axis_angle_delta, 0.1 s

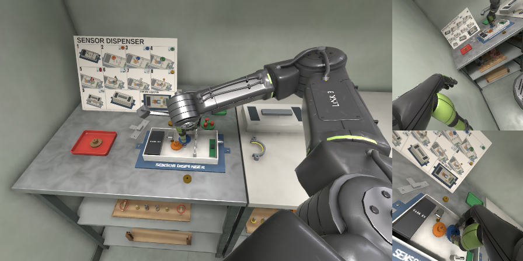R 467 -274 872, 1 1 -100, 77 -64 0, 4, tips 15 32 125, 16 60 126, 6 44 69, -10 41 61, -21 40 55. L 268 415 1074, 0 0 -100, -85 53 0, 96, tips 15 12 123, 21 -106 124, 4 -106 125, -13 -107 122, -28 -104 102. Base. Head -36 45. Camera 87 -47 1340, 57 -41 -71, -59 -81 0

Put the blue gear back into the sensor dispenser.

right position: 0.0 -0.1 -0.3; rotation: 0.64 0.69 0.34 0.2; gripper: 0.0; thumb: 0.1 0.5 -0.1; index: 0.0 -0.4 -0.2; middle: 0.0 0.0 0.0; ring: 0.0 -0.1 0.0; little: 0.0 0.0 0.0
left position: 0.0 0.0 0.1
base: 0.0 0.0 0.0
head: 0.1 0.0
